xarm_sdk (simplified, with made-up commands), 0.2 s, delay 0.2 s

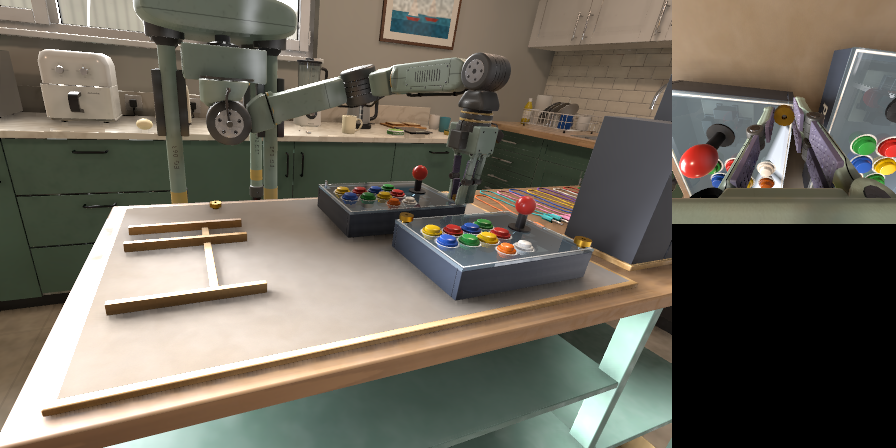R 633 437 88, 0 -1 -100, 100 9 0, 23. Base. Camera 1231 -120 305, -85 38 -38, 38 92 8
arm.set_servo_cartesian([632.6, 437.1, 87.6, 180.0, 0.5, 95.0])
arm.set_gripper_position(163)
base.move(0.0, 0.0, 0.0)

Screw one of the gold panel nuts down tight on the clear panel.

arm.set_servo_cartesian([633.9, 437.2, 87.5, 179.3, 0.0, 40.1])
arm.set_gripper_position(119)
base.move(0.1, 0.3, 0.0)
